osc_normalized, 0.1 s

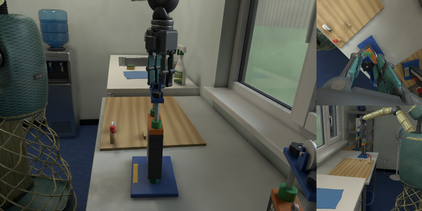R 895 -286 314, 0 0 -100, 85 -53 0, 34. Base. Camera 1065 -972 494, -23 91 -35, 97 26 4

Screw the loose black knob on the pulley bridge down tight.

[-0.002, 0.002, 0.000, -0.010, -0.005, 0.054, 0.24, 0.000, 0.000, 0.000]
